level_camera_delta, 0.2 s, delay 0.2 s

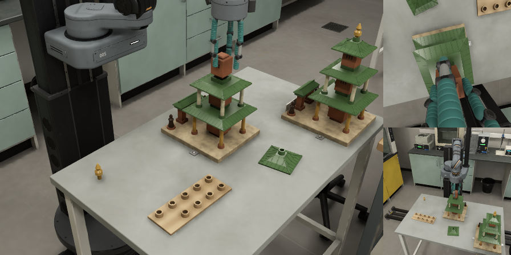R 105 572 1181, 0 100 0, -22 0 -98, 54. Camera 856, 0 57 82, 100 0 0

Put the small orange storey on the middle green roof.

R500510500500500500493
